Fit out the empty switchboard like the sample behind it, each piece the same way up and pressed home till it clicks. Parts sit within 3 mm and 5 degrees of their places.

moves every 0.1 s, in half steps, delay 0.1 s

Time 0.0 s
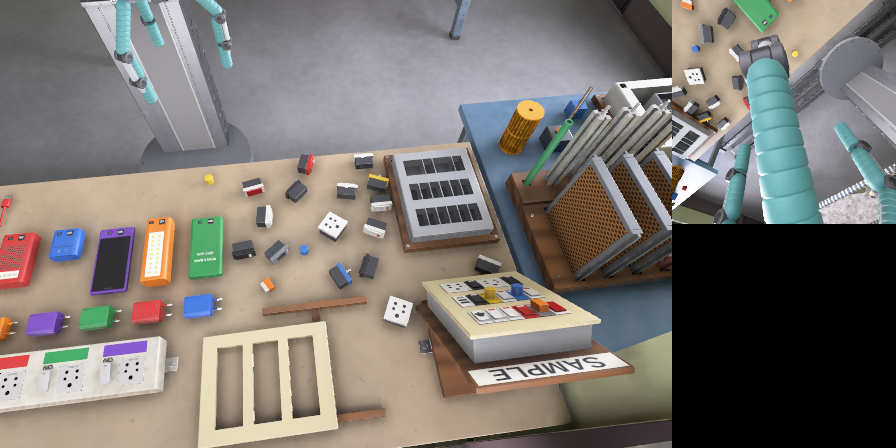C560 R439608383500600500401500488128e410523434

hold
B500502500
B500509500
B500519500
B500528500
B500536500
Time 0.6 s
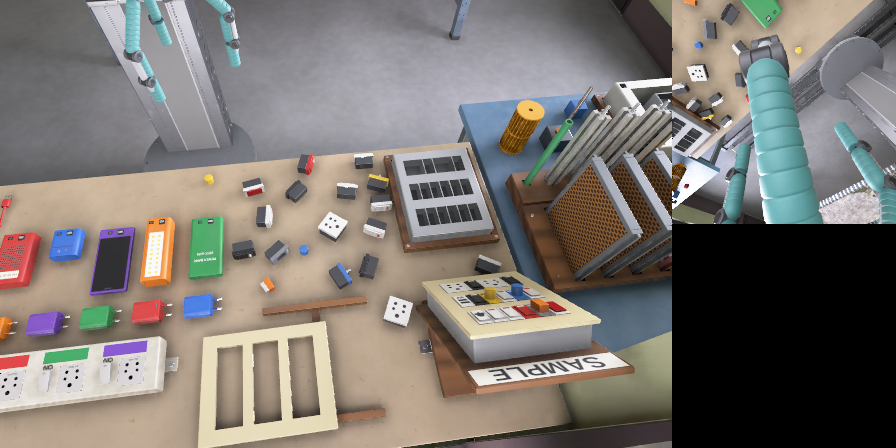C560 R445607384500600500401500488128e417523435

B500544500
B500551500
B500557500
B500561500
B500565500
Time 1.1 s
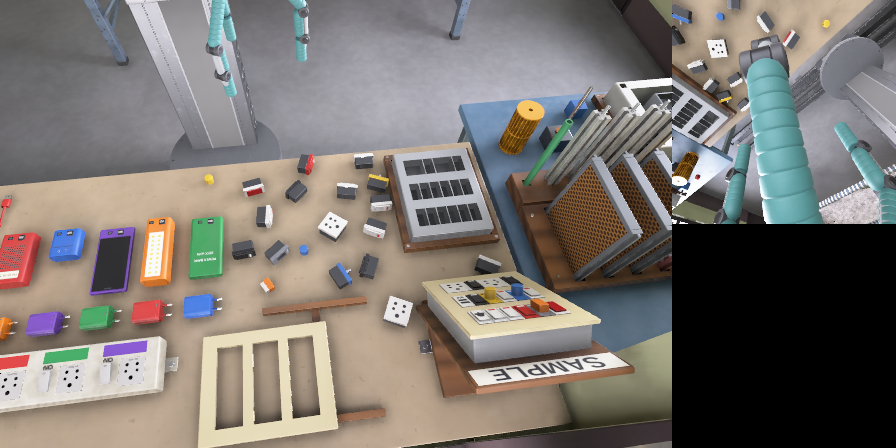C560 R474607387500600500401500488128e446523438

B500567501
B500568501
B500569500
B500567500
B501565500
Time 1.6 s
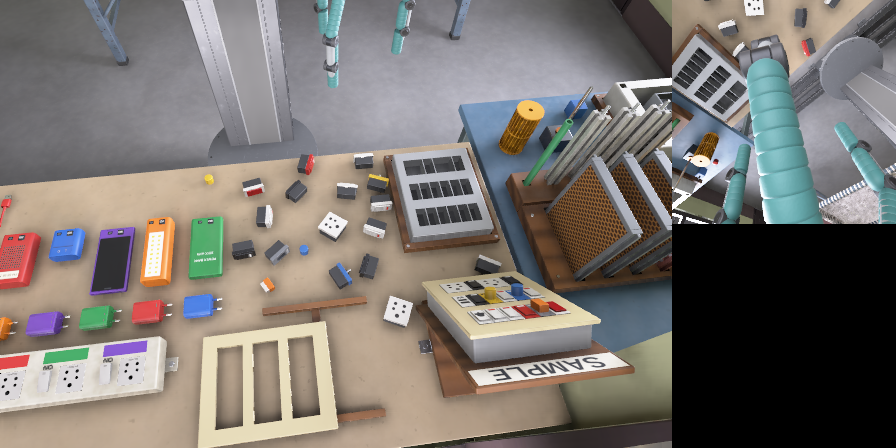C560 R511608392500600500401500488128e483523443

B501562500
B500557500
B500550500
B500544500
B500537500
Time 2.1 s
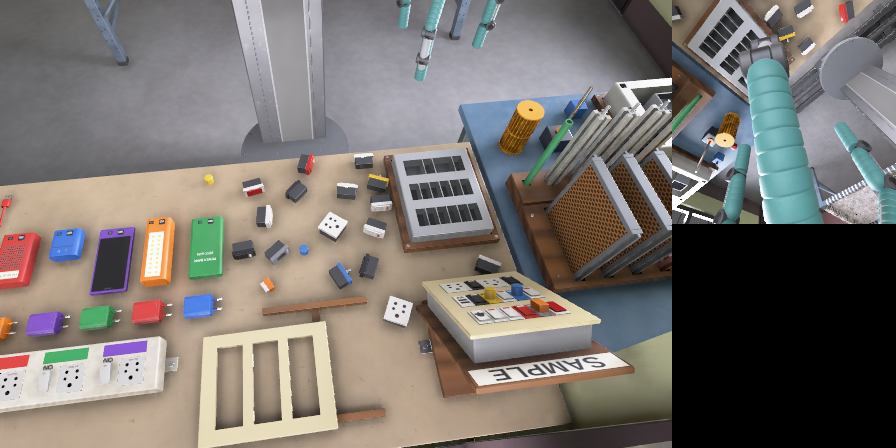C560 R541608396500600500401499488128e513523447

B500528500
B500519500
B500510500
hold
hold
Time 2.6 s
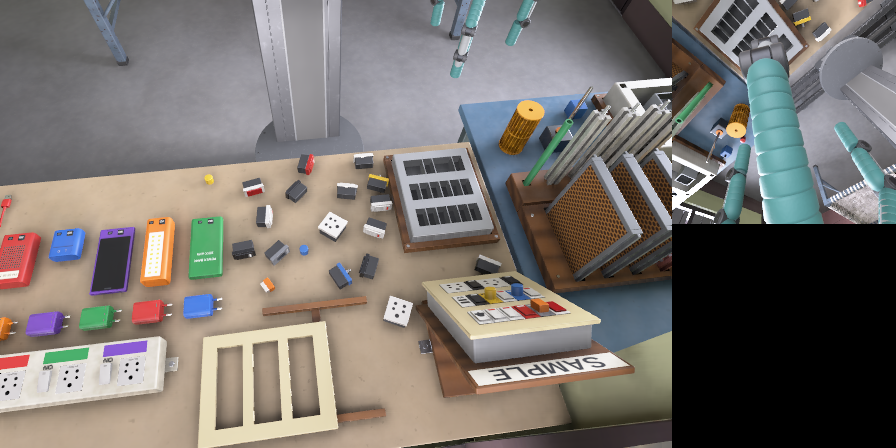C560 R550608397500600500401499488128e522523448

hold
hold
hold
hold
hold
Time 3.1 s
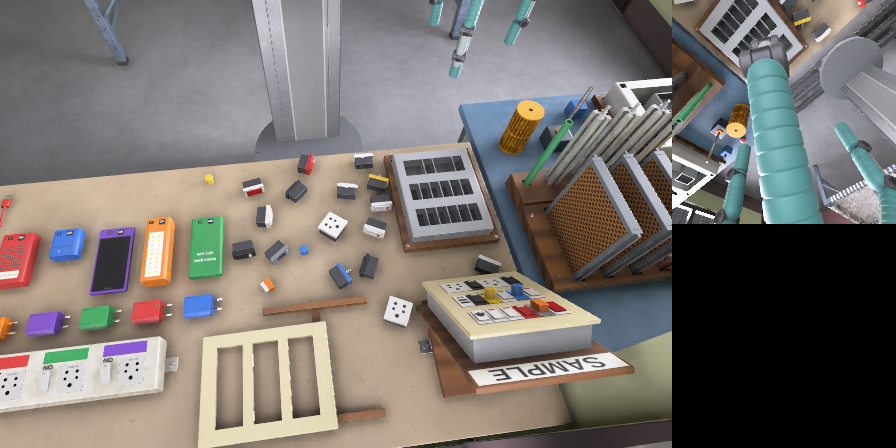C560 R550607397500600500401500488128e521523448

hold
R500506500e500506500
R500518500e500518500
R500530500e500530500
R500540500e500538500
R500548500e500542500
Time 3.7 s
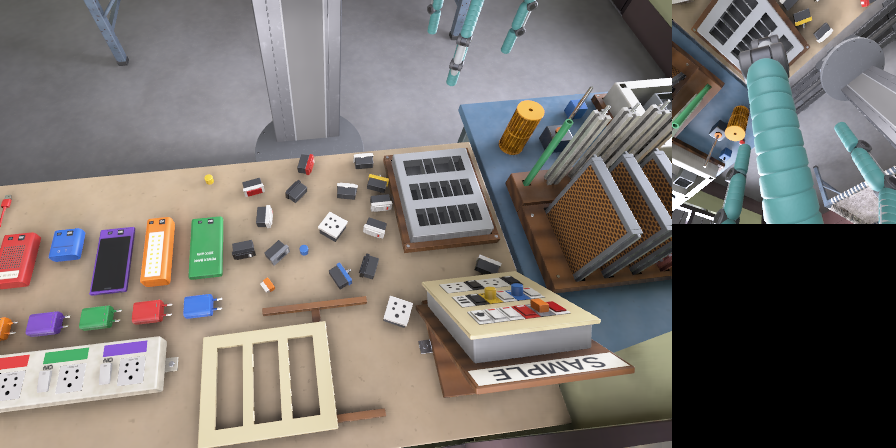C560 R550614397500600500401500488128e522529448

R500552500e500544498
R500548500e500542500
R500544500e500542500
R500540500e500542500
R500540500e500542500
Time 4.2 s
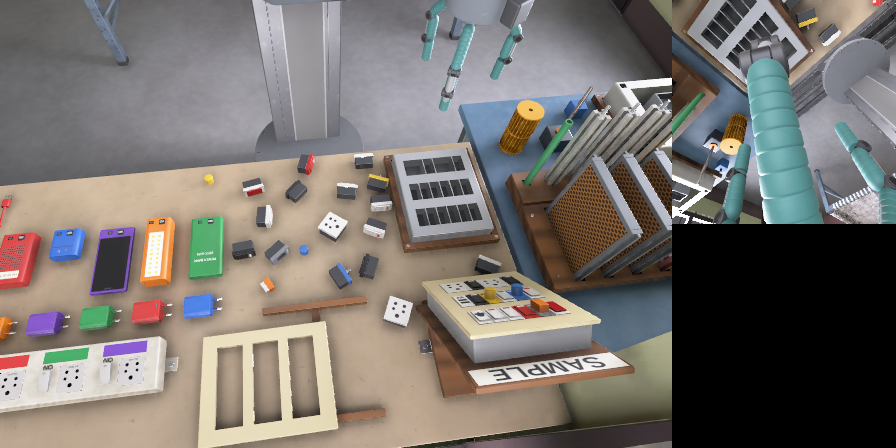C560 R550627397500600500401500488128e522541447

R500538500e500542502
R500542500e500542500
R500544500e500542500
R500542500e500542500
R500540500e500542500
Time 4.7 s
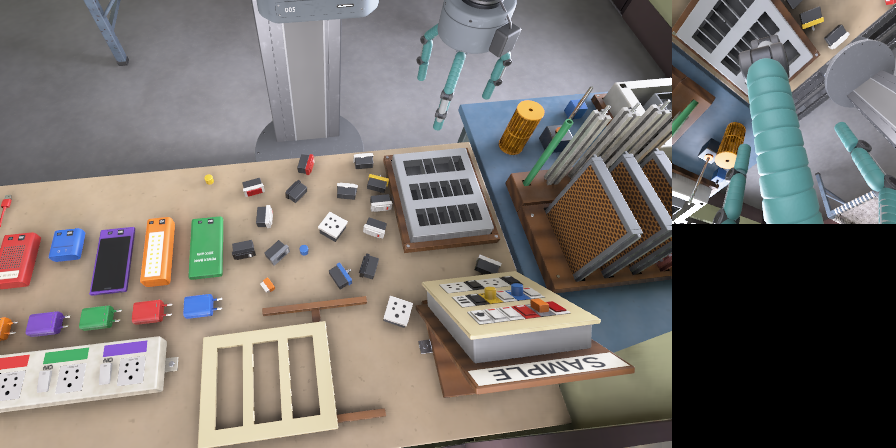C560 R550638397500600500401500488128e522552447

R500540500e500542500
R500540500e500540500
R500538500e500540500
R500534500e500540502
R500528500e498538501
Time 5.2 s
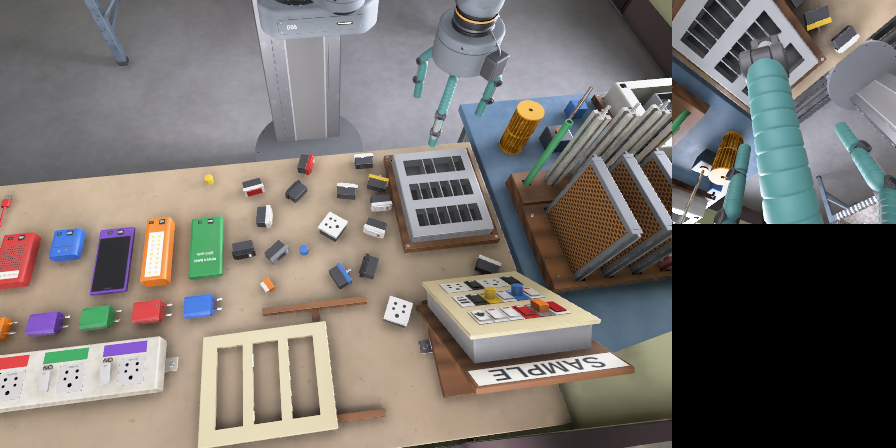C560 R550649397500600500401500488128e522564448

R500516500e498524501
hold
hold
hold
hold
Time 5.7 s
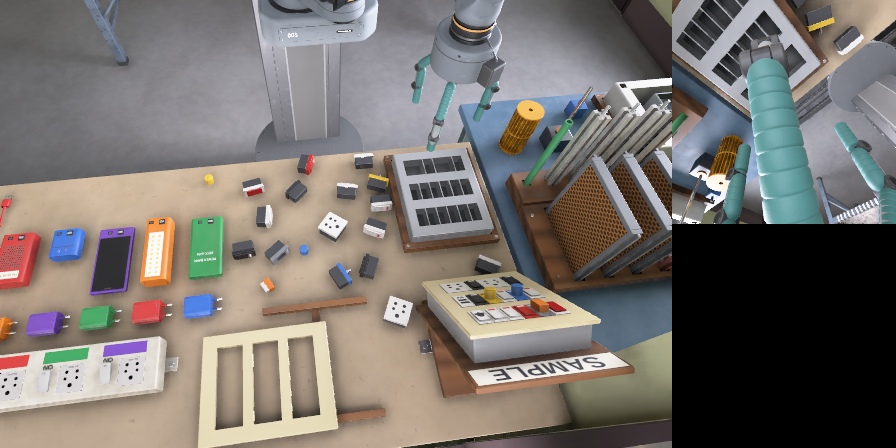C560 R550651397500600500401500488128e521567448

hold
R475508484498502501500
R449514463495504503460
R422522441495508503460
R406530429493510502460
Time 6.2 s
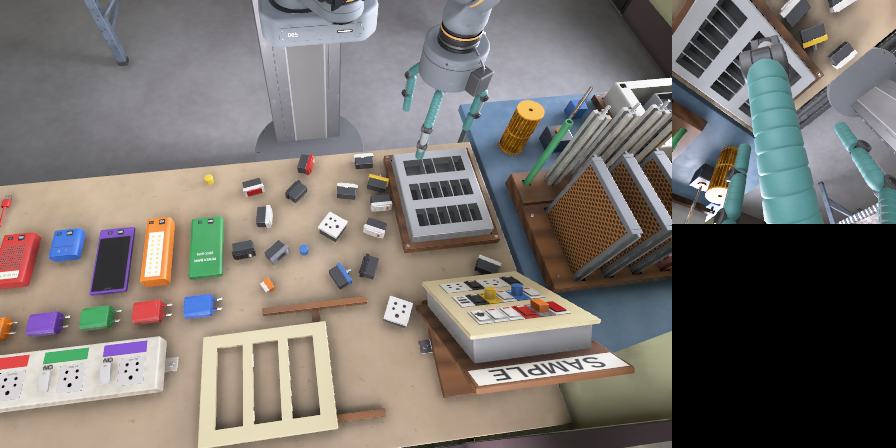C560 R540653390498600497400498491122e518567444

R399536424493510504460
R401540426493508504460
R401544426491508504460
R403544426491508504500
R404544429491510504500
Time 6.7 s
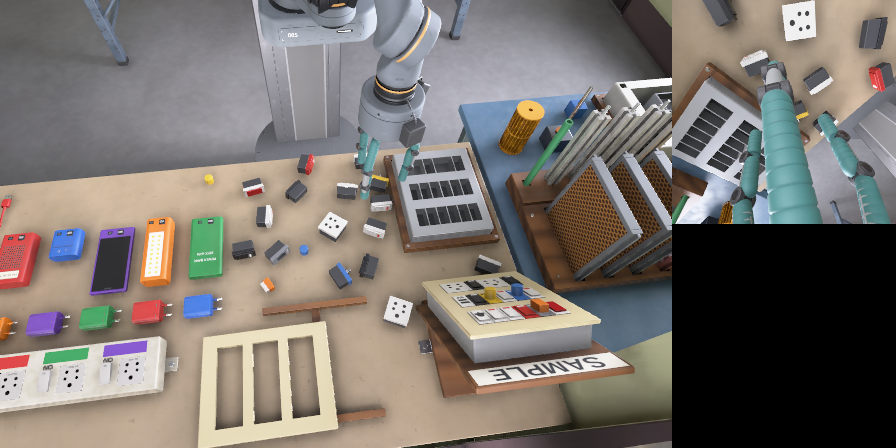C560 R513665370494599491400494499079e506572431

R408544430491508504500
R424546442491506504500
R445542457493506502500
R473524477
hold
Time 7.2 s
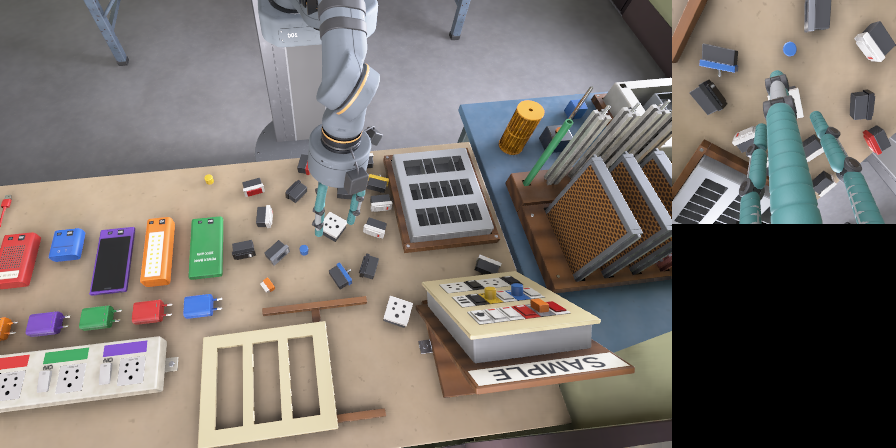C560 R495675357491599487401492506066e497579421

R502500500498500501500
hold
hold
R500514500
R498530500
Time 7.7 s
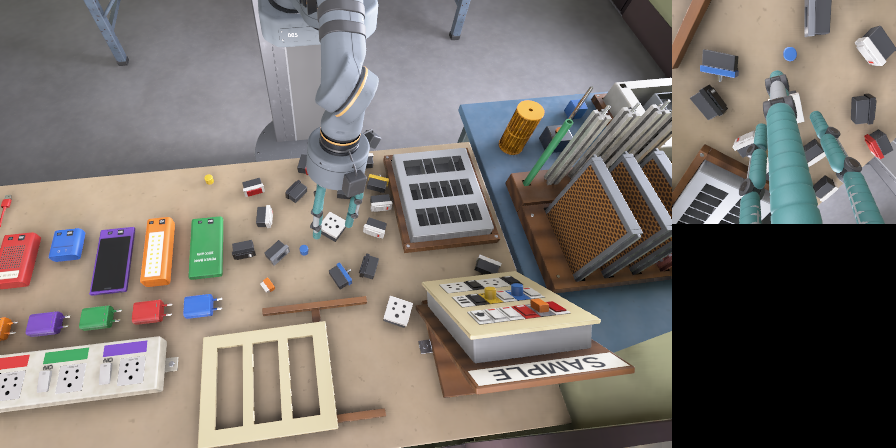C560 R495676357490598486401491506066e498579421

R499540498
R500538498
R500526500
R500512500498500500477
R500504500
